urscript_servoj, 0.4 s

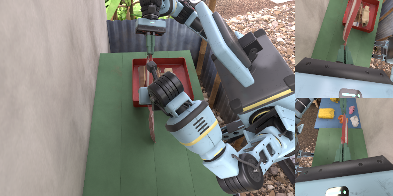R joints 154 31 -80 78 -42 73 -45, 525 -35 408, 5 79 -62, 97 11 22, 2. L joints 151 42 -75 79 126 -95 -36, 533 185 368, 11 -57 -81, -99 -7 -8, 2. Torso joints 289. Base. Camera 583 736 974, -4 -68 -73, -100 6 0
servoj([2.6936, 0.5412, -1.3966, 1.3607, -0.7388, 1.2738, -0.7829]) # right
rq_move(251) # right
servoj([2.6425, 0.7403, -1.3037, 1.3769, 2.1940, -1.6595, -0.6281]) # left
rq_move(251) # left
set_torso([0.289])
set_base([0.000, 0.000, 0.0000])

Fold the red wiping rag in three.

servoj([2.6772, 0.6073, -1.4028, 1.4555, -0.7483, 1.1551, -0.6710]) # right
rq_move(255) # right
servoj([2.7442, 0.6389, -1.3166, 1.2731, 2.1067, -1.8048, -0.7030]) # left
set_base([0.000, 0.000, -0.0002])
